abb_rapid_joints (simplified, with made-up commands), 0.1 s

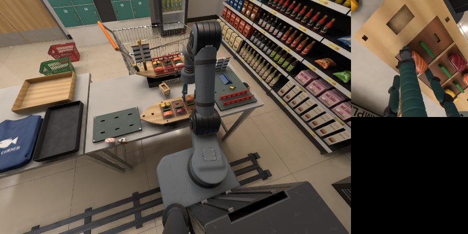R joints 14 -3 32 107 -17 56 66, 528 -109 67, -13 0 -99, -99 2 13, 71. Torso joints 725. Base. Camera 6 148 728, 50 -16 -85, -30 -95 0
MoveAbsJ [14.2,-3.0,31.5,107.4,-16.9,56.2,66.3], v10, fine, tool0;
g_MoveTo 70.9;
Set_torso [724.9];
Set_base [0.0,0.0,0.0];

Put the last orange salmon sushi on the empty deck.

MoveAbsJ [14.1,-2.9,32.1,107.8,-16.6,55.1,66.7], v30, fine, tool0;
g_MoveTo 66.8;
Set_base [0.0,0.1,0.0];
